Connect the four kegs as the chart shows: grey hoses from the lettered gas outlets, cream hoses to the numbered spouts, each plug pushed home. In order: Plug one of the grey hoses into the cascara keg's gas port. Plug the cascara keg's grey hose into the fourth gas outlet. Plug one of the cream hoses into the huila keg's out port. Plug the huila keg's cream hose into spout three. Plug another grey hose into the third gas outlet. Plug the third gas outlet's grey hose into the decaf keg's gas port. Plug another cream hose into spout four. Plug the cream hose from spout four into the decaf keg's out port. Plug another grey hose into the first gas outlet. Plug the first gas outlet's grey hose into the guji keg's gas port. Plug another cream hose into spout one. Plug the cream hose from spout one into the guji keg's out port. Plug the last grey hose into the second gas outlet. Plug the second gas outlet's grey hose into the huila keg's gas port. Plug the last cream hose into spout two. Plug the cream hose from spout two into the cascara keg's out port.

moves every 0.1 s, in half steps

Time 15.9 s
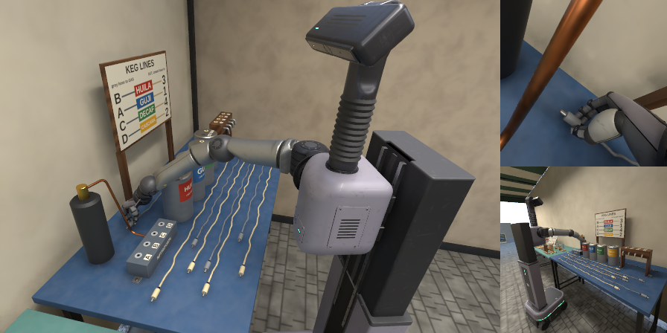C529 R395680454499600491411504545009t512528605i520551606m505549606r492535548e482598449

R520450487502496501500r500501499
R532438482502494504500
R549432472502488507500
R564430466502486507500e545420563
R578430461502482507500
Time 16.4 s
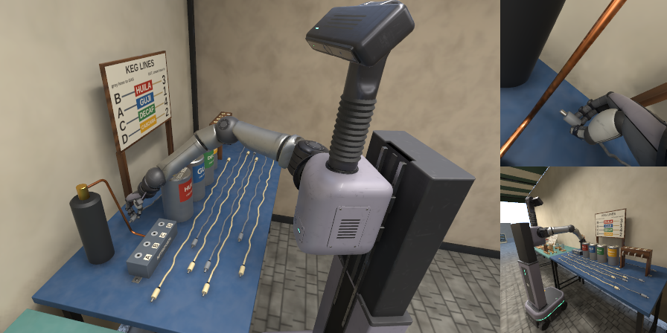C529 R402669449497600492408500540009t512528605i520551606m505549606r491536547e486585457

R584432459502480507500
R589436463501476506500
R592442465502472504500
R596448470500468503500
R600452471500466500500
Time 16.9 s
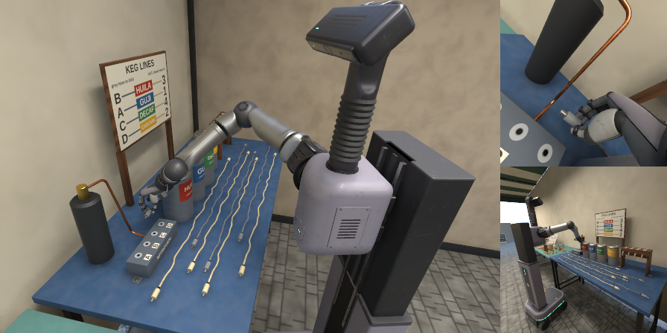C529 R419657443494600493403496524009t512528605i520551606m505549606r491536547e499575470

R602460472500466500500
R605470472500464497500e591510559
R603480471501466498500
R599486470500468497500
R581490474500474500500
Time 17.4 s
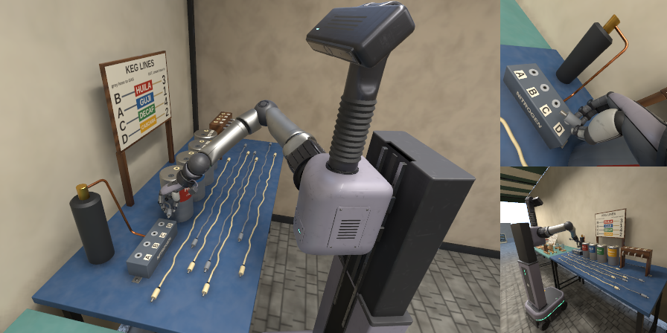C529 R438652437496600492400496502009t512528605i520551606m505550606r491536547e517577481

R560494478498480499500
R537498485
hold
R506498495500496500500
R502498497
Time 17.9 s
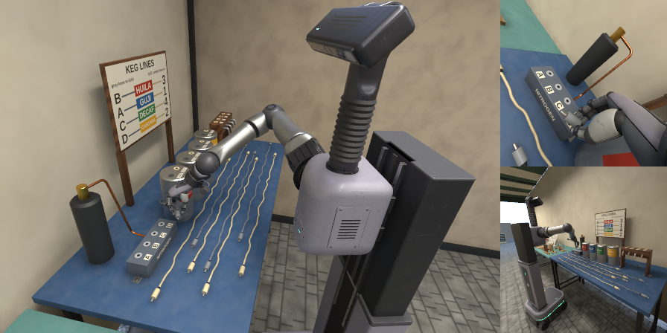C529 R444652435497600491400496494009t512528605i520551606m505549606r491536547e524581484

hold
hold
B499501500
B491503500
B477506500
B461510500
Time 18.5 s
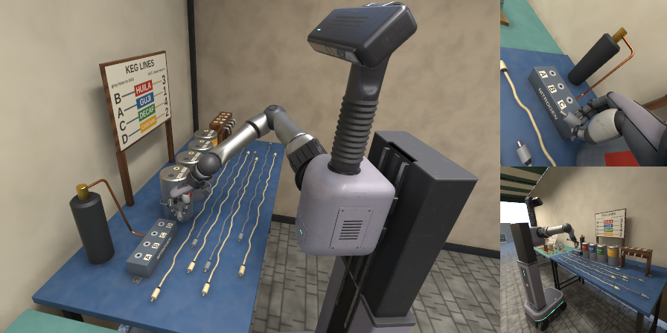C529 R447653434498600491400497494009t512528605i520551606m505550606r491536547e528581483

B452512500
B450513500
B457511500
B470508500
B486504500
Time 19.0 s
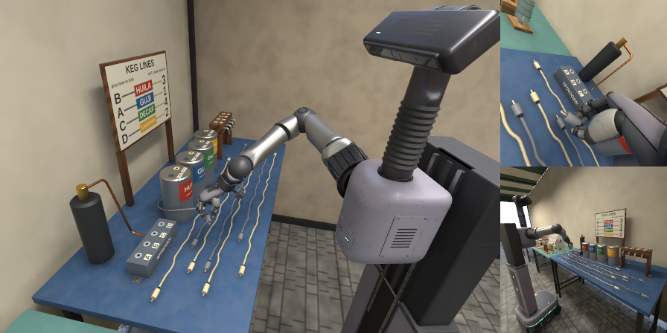C529 R472651429496600491400496494009t512528605i520551606m505550606r491536547e551581478

hold
hold
hold
hold
hold
